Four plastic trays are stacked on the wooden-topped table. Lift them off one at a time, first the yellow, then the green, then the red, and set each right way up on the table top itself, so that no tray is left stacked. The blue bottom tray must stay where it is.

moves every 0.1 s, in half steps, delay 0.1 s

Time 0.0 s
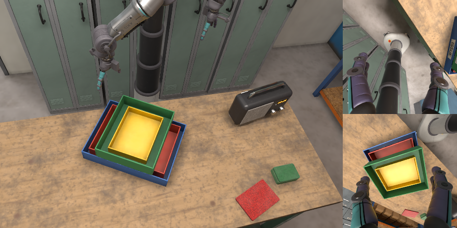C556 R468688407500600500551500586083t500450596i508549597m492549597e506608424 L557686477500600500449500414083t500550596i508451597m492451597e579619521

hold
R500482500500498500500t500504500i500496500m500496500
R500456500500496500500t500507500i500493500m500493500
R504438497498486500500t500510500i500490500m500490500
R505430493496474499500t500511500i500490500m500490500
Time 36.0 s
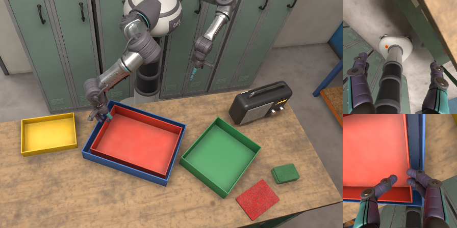C556 R464739398515599495409516539013t500490595i508514596m492514596e497665424 L557749477500600500449500414083t500550596i508451597m492451597e579681521

R537494507508534503500i500500501
R536496509507534503500
R536498509507536503500
R536498511507536503500
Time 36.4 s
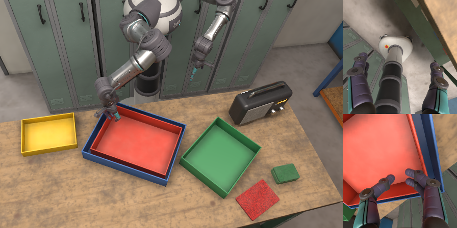C556 R472737400512599497422511562014t500487596i508513597m492513596e506665427 L557749477500600500449500414083t500550596i508451597m492451597e579681521

R536498511507536503500
R534498511508536503500
R534498511508534503500
R534500511507534503500
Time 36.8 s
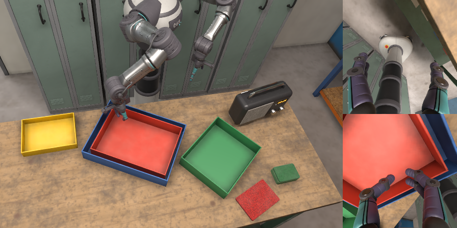C556 R479737402509600499442506581015t500487596i508513597m492513596e514666431 L557749477500600500449500414083t500550596i508451597m492451597e579681521

R534500511507536503500
R534500513509536505500
R534500513509536505500
R532500513507536503500
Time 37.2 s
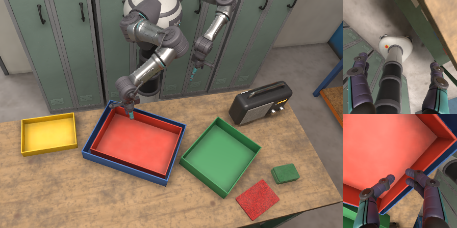C556 R487737405506600503465499594015t500487596i508513597m492513596e521668436 L557749477500600500449500414083t500550596i508451597m492451597e579681521

R532500513507536503500
R531500516507534503500
R531502516507534503500
R531504516508536503500
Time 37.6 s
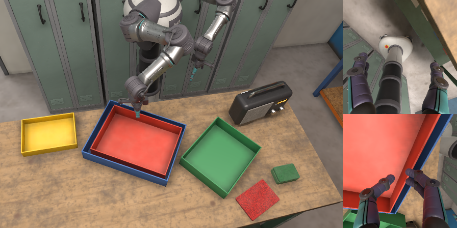C556 R494737408504600507491494599015t500487596i508513597m492513596e527670441 L557749477500600500449500414083t500550596i508451597m492451597e579681521

R531504516508536503500
R528506514507532503500
R524508513505528503500
R518512510504524501500
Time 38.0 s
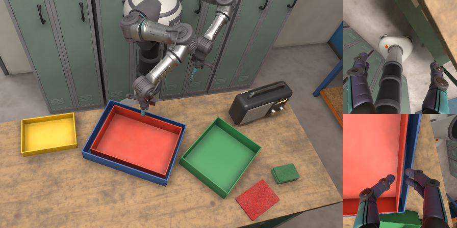C556 R500738411504599511515489598015t500487596i508513597m492513596e531672445 L557749477500600500449500414083t500550596i508451597m492451597e579681521

R513514508504518501500
R507508505
R502502502500502500500
hold
